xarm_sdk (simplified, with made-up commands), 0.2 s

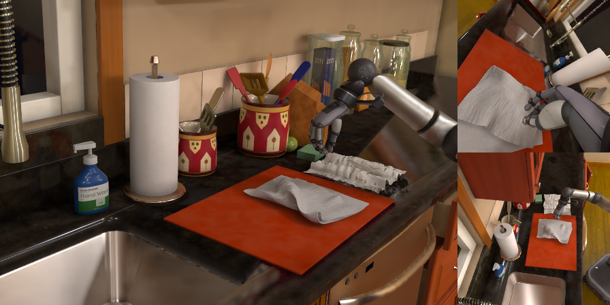R 365 -495 1054, -10 0 -100, 99 14 -10, 5, tips 10 30 105, 21 47 104, 1 48 107, -10 48 102. Camera 818 771 1487, -16 -93 -33, -99 15 5
arm.set_servo_cartesian([365.3, -495.0, 1053.6, -174.5, -0.5, 98.1])
arm.set_gripper_position(48)
arm.move_thumb(9.6, 30.3, 105.4)
arm.move_index(20.9, 46.9, 103.5)
arm.move_middle(1.2, 48.1, 106.9)
arm.move_ring(-10.4, 47.7, 102.4)

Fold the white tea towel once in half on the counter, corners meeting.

arm.set_servo_cartesian([338.4, -454.7, 1003.9, -177.7, -0.5, 107.2])
arm.set_gripper_position(63)
arm.move_thumb(10.7, 29.8, 104.4)
arm.move_index(19.9, 47.8, 103.9)
arm.move_middle(1.1, 48.7, 107.0)
arm.move_ring(-10.3, 48.0, 102.4)
